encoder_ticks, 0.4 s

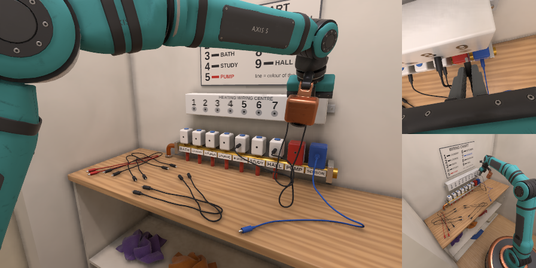R joints 36 19 73 15 64 146, 798 -475 254, 47 -5 -88, -11 -99 0, 12. Camera 80 -456 366, 88 41 -25, 42 -91 -2
2461,2259,2883,2223,2777,3709,12

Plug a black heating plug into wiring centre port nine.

2458,2264,2876,2223,2773,3710,0
